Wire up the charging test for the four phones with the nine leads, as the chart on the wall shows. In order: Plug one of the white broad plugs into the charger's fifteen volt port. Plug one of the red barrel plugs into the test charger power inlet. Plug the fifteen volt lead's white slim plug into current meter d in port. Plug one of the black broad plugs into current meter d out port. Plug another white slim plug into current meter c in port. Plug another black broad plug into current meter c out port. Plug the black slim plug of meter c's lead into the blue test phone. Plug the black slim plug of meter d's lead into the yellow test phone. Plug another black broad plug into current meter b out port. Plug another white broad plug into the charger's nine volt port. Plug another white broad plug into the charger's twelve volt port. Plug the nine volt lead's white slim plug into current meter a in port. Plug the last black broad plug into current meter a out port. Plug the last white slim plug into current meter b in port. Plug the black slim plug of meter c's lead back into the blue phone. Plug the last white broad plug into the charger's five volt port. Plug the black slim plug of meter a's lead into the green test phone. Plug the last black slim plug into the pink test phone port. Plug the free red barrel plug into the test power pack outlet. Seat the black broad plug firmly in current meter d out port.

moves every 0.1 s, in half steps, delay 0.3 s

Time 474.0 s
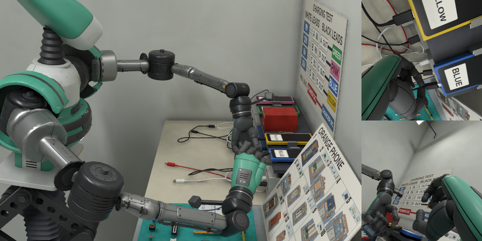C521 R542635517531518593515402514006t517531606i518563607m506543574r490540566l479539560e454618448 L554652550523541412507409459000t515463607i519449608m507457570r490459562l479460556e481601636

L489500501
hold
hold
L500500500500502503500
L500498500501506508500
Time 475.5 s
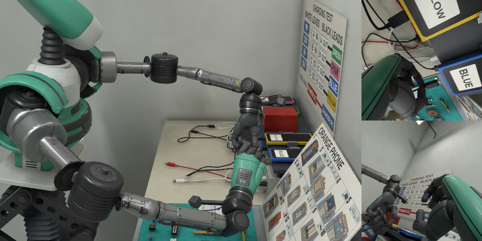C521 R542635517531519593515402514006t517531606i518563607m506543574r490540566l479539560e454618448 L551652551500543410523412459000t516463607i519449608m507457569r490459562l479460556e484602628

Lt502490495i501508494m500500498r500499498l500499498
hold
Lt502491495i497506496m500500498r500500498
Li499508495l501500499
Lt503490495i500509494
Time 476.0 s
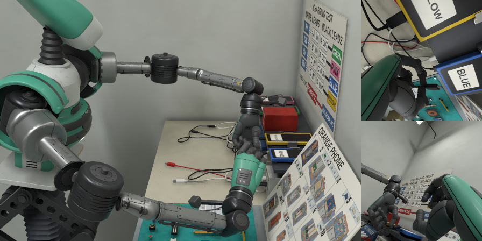C521 R542635517531518593515402514006t517531606i518563607m506543574r490540566l479539560e454618448 L552652551501543410522412459000t516462607i523449608m507456566r490458559l478459553e484602627

Lt503491495i499508495
hold
Lt504490495i501509494m500500499r500499499
Lt504489494i502510493l500499499
hold
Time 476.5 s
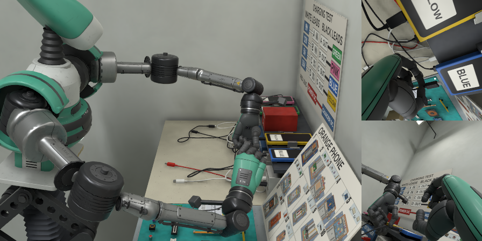C521 R542635517531518593515402514006t517531606i518563607m506543574r490540566l479539560e454618448 L552652551501543410522412459000t515462607i520449608m507455565r490458558l479459552e484602627

hold
L501498498
L500496497
L500494497
L498494499
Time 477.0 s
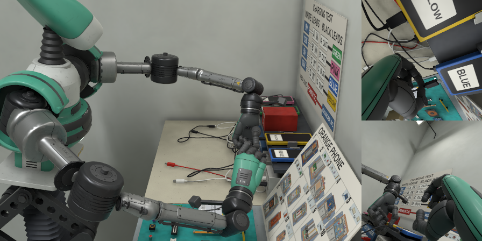C521 R542635517531518593515402514006t517531606i518563607m506543574r490540566l479539560e454618448 L552652551501543410522412459000t515462607i519449608m507455564r490457557l478458551e484602627

hold
hold
hold
L503500500
hold
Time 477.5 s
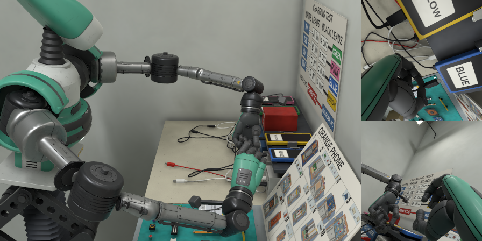C521 R542635517531518593515402514006t517531606i518563607m506543574r490540566l479539560e454618448 L552651550501543410522412459000t515462607i519449608m507455564r490457557l478458551e484601627

L504498498
L504498498
L506498500
L506500500
Lt504487492i503512492m500499499r500500499
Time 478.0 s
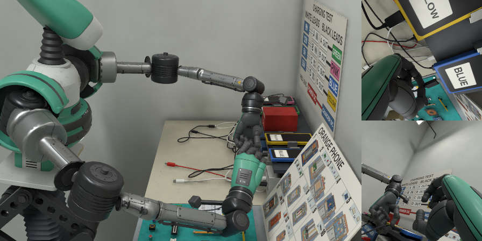C521 R542635517531518593515402514006t517531606i518563607m506543574r490540566l479539560e454618448 L552651550501543410523412458000t516462607i519449608m507455564r490457557l478458551e484601626

L504500501t504485490i503514490
Lt504483489i504516488
Lt504481488i504517487
Lt505479486i505519485
Lt505478485i505520484
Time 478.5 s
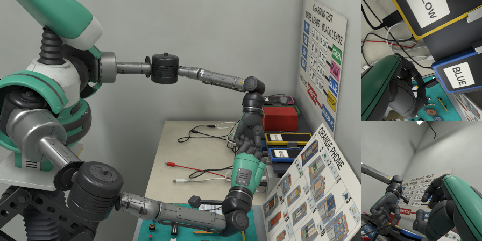C521 R542635517531518593515402514006t517531606i518563607m506543574r490540566l479539560e454618448 L553651550500543410522412458000t516462607i519449608m507455563r490457556l478458551e485601625

L505500504
L505502507
L503502508
L506504508
L506504508
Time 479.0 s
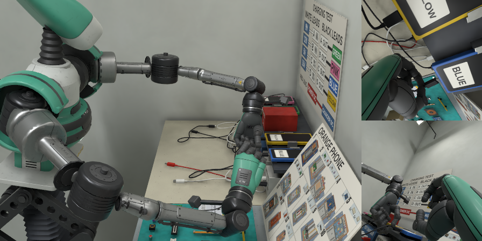C521 R542635517531518593515402514006t517531606i518563607m506543574r490540566l479539560e454618448 L553651550500543410522412458000t515462607i519449609m507455563r490457556l478458551e485601625

L508502509
hold
L509502505
hold
hold
